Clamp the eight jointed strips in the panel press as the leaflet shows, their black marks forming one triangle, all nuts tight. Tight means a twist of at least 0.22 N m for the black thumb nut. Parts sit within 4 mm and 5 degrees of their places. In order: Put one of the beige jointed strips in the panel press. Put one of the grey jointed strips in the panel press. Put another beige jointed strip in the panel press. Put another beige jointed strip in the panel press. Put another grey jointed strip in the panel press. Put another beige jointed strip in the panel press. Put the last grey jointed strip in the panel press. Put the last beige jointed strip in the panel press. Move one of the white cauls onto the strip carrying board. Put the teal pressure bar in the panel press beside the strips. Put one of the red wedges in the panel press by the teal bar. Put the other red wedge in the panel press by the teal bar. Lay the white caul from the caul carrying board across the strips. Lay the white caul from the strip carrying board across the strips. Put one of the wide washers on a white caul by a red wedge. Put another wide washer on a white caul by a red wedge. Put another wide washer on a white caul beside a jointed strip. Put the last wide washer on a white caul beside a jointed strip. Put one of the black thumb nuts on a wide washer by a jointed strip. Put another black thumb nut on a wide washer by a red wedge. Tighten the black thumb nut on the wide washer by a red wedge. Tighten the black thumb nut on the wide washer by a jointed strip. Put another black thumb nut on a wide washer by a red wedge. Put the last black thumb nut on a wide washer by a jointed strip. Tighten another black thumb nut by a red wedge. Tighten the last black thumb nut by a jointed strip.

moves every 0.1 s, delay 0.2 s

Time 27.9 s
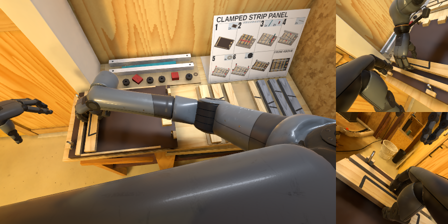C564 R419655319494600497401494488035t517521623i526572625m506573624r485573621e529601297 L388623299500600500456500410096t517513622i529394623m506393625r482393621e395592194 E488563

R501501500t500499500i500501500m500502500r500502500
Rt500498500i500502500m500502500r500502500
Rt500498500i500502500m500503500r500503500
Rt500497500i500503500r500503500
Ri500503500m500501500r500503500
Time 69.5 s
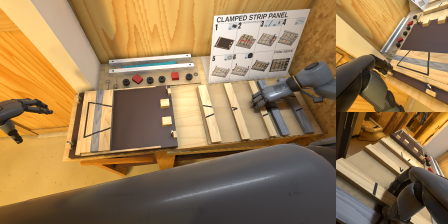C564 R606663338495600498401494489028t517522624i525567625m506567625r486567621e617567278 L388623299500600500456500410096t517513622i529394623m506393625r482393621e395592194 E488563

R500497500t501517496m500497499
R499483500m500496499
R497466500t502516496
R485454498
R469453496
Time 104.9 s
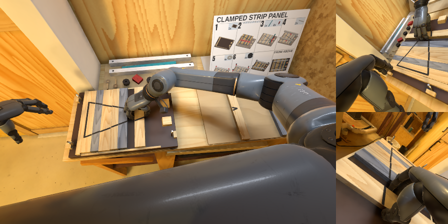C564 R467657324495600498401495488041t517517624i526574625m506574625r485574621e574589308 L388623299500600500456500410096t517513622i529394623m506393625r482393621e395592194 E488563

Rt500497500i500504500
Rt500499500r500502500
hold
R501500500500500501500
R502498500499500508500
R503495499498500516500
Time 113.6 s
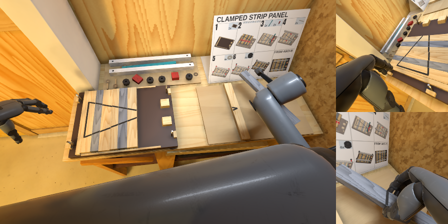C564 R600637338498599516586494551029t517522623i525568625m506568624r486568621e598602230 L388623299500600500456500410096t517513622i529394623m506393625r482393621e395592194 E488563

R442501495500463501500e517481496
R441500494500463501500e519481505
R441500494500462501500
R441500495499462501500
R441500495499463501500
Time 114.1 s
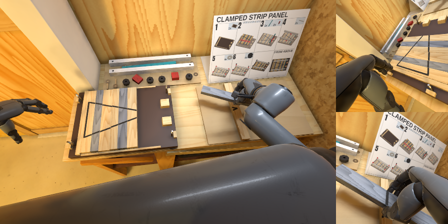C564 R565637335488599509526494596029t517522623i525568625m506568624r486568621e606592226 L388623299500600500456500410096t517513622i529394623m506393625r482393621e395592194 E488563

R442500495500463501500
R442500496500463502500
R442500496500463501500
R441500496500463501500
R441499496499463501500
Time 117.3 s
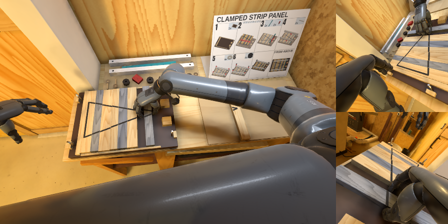C564 R476658326496598482401493488038t516519624i526572625m506573625r485573621e580594301 L388623299500600500456500410096t517513622i529394623m506393625r482393621e395592194 E488563

R502498500499499508500m500501500
R503496500498500515500
R505495500498500520500
R503495500498500521500
R493497499498500513500
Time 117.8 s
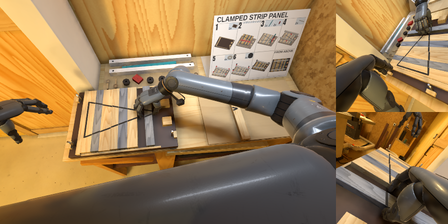C564 R477656326481596480403478488039t516519624i526575625m506575625r485575621e583595298 L388623299500600500456500410096t517513622i529394623m506393625r482393621e395592194 E488563

R482498498499500505500
R480499498
R484500499
R492500499
hold
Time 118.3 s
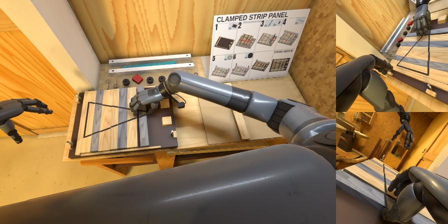C564 R471655325465591478408462488040t516519624i526575625m506575625r485575621e582599295 L388623299500600500456500410096t517513622i529394623m506393625r482393621e395592194 E488563

hold
hold
hold
hold
hold
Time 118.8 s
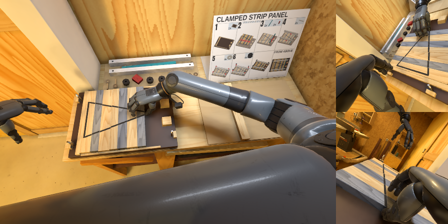C564 R469655325465591478408462488040t517518624i526575625m506575625r485575621e580599295 L388623299500600500456500410096t517513622i529394623m506393625r482393621e395592194 E488563

R500499500
hold
hold
hold
Rt500501500e498505494
R500500499e494514486
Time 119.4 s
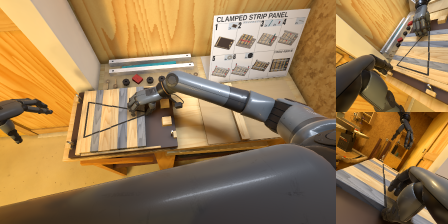C564 R469655325465591478408462488040t517518624i526575625m506575625r485575621e580599295 L388623299500600500456500410096t517513622i529394623m506393625r482393621e395592194 E488563

Rt500502500e491519480
Re488520478
Re490514484
R500501500
hold
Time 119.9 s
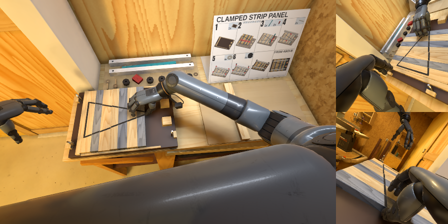C564 R469654325465591478408462488040t516519624i526575625m506575625r485575621e576606288 L388623299500600500456500410096t517513622i529394623m506393625r482393621e395592194 E488563

Rt501502499
hold
hold
R499494499503501495500
R498486498507501488500
R502480499511501482500
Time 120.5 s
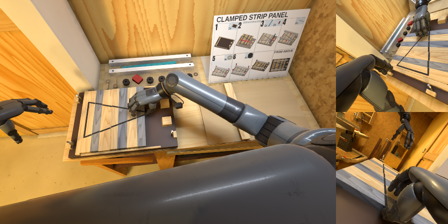C564 R469655325465591479408462488039t517519623i526575625m506575625r485575621e575608286 L388623299500600500456500410096t517513622i529394623m506393625r482393621e395592194 E488563

R509478499513502479500t500499501r500501500
R526483501510502484500t500496501i500502500m500502500r500503500
R549493504504502492500
R563501504m500502500
R567503505e545482476
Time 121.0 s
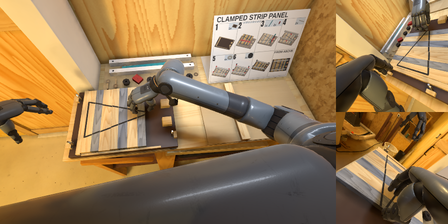C564 R475646326493600497401493487040t517519624i526575625m506575625r485576621e581602291 L389623299500600500456500410096t517513622i529394623m506393625r482393621e395592194 E488563

R566503505e541479475
R564503505e538476476
R564504505
R565504505
R566504506
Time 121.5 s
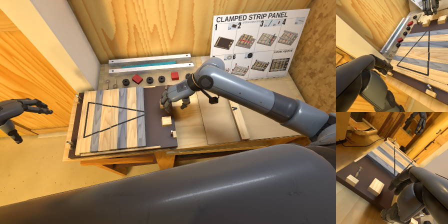C564 R510647328495600497401494488044t517517624i526576625m506577625r485577621e603591279 L388623299500600500456500410096t517513622i529394623m506393625r482393621e395592194 E488563

R566504506
R565504506
R565504505
R564504505
R563503505
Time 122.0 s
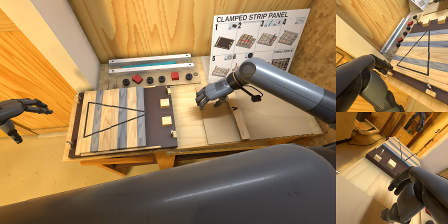C564 R545649331494600497401494488044t517517624i526577625m506577625r485577621e617577267 L388622299500600500456500410096t517513622i529394623m506393625r482393621e395592194 E488563

R553506505
R538512503
R521511502
R507505501
hold
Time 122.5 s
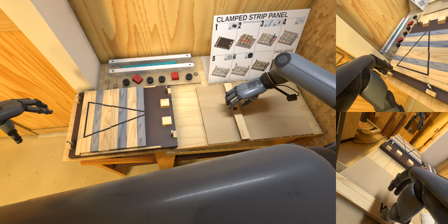C564 R575653333494600497401494488044t517517624i526577625m506577625r485577621e620573262 L388622299500600500456500410096t517513622i529394623m506393625r482393621e395592194 E488563

hold
R500501500
R500508500
R500515500
R499518500
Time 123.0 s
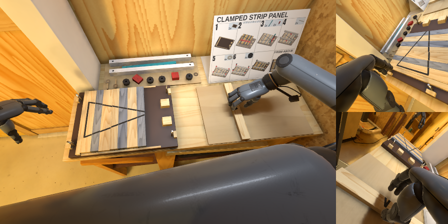C564 R577654334495600497401494488044t517517624i526577625m506577625r485577621e620574263 L388623299500600500456500410096t517513622i529394623m506393625r482393621e395592194 E488563

R499517501501500500500
R500510500
R500503500t500504500i500496500m500497500r500497500
Rt500506500i499494500m500495500r500494500
Ri499494500m500495500
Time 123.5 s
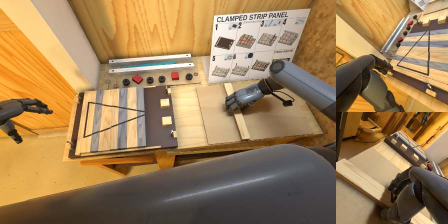C564 R577662334494600497401494488044t517517624i526577625m506577625r485577621e617578263 L388623299500600500456500410096t517513622i529394623m506393625r482393621e395592194 E488563

Rt500505500i499494500m500495500r501494500
Rt499500500i500499500m500495500r501494500
Rm500495500r500499500
Rt500507499i500495499m500499500r500498499
Rt501515497i499491498m500499499r500498499
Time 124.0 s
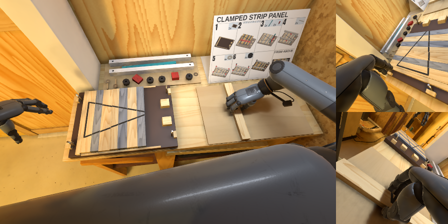C564 R576662334495600497401494488034t517521624i526571625m506571625r485570622e617578263 L388623299500600500456500410096t517513622i529394623m506393625r482393621e395592194 E488563

R500497500t502519495i499489497m500498498
R500482500t502518496
R499465500t502518496i499489498m500496499
R492451499e511471497
R481446498e510469499
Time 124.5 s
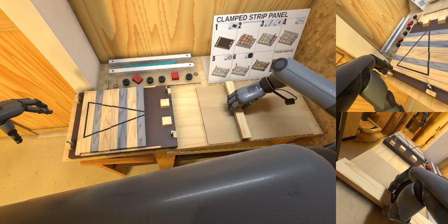C564 R576657334495600498401494488031t517522624i526569625m506570624r485570621e618577263 L388623299500600500456500410096t517513622i529394623m506393625r482393621e395592194 E488563

R461461497e505481503
R442481495e499498509
R434493495
R433498495
R433499495
